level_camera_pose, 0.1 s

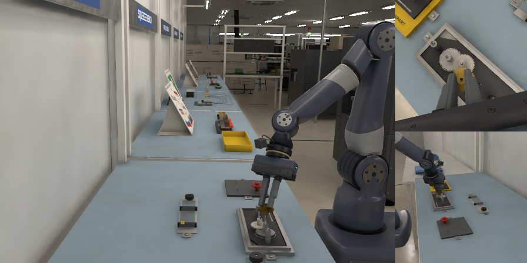R 187 400 992, -26 86 -44, -85 1 52, 13. Camera 481, 0 21 98, 100 -2 0
R547600498474586456415501552013

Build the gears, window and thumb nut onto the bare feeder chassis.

R547600498474586456415500552000
